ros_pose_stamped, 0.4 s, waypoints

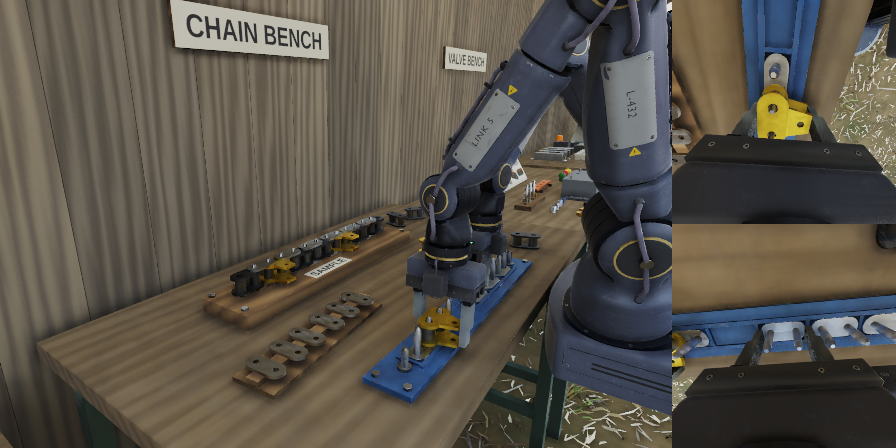R 298 121 34, 1 0 -100, 0 -100 0, 58. L 284 312 31, 0 1 -100, -100 0 0, 64. Base. Camera 33 902 397, 59 -76 -28, -79 -61 -2
right_pose: {position: {x: 0.2985, y: 0.1207, z: 0.0337}, orientation: {x: -1.000, y: 0.000, z: -0.004, w: 0.001}}
right_gripper: {position: 0.0583}
left_pose: {position: {x: 0.2840, y: 0.3124, z: 0.0313}, orientation: {x: -0.708, y: 0.706, z: 0.002, w: 0.004}}
left_gripper: {position: 0.0639}
base: {forward: 0.0000, left: 0.0000, turn_left: 0.000}

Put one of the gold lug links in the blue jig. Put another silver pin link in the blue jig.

right_pose: {position: {x: 0.3025, y: 0.1173, z: 0.0871}, orientation: {x: -1.000, y: 0.000, z: -0.004, w: 0.001}}
left_pose: {position: {x: 0.2847, y: 0.3126, z: 0.0275}, orientation: {x: -0.708, y: 0.706, z: 0.000, w: 0.003}}
left_gripper: {position: 0.0789}
base: {forward: -0.0002, left: 0.0000, turn_left: 0.000}
